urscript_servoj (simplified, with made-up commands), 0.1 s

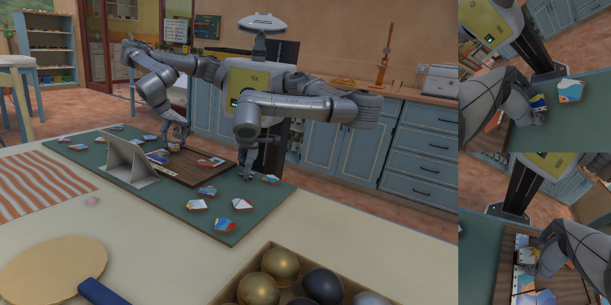R joints 93 42 -82 100 131 -78 -84, 531 -40 50, 8 -5 -100, -90 43 -9, 26, tips 14 21 134, 16 77 135, 7 48 68, -11 47 60. L joints 69 69 -63 111 129 -93 -94, 486 261 28, -2 -1 -100, 88 47 -2, 33, tips 13 -17 134, 16 -85 135, 7 -47 80, -11 -43 71. Torso joints 528. Base. Camera 1250 690 444, -77 -52 -37, -58 81 8
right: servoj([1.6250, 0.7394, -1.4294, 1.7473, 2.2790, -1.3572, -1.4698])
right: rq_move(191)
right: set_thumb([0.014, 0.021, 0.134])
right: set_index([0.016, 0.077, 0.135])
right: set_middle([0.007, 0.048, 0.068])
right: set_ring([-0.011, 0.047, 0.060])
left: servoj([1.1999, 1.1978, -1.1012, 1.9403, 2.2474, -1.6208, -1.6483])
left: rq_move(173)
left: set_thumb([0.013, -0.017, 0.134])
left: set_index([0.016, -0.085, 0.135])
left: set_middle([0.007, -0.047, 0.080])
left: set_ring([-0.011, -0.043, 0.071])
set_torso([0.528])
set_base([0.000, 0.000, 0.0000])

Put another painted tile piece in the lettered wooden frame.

right: servoj([1.6183, 0.7387, -1.4317, 1.7520, 2.2671, -1.3488, -1.4726])
right: rq_move(228)
right: set_thumb([0.014, 0.030, 0.133])
right: set_index([0.017, 0.069, 0.133])
right: set_middle([0.007, 0.048, 0.067])
left: servoj([1.1974, 1.1963, -1.1020, 1.9404, 2.2439, -1.6191, -1.6494])
left: set_thumb([0.013, -0.016, 0.134])
left: set_middle([0.007, -0.047, 0.079])
left: set_ring([-0.011, -0.043, 0.070])
set_base([0.000, 0.000, -0.0001])
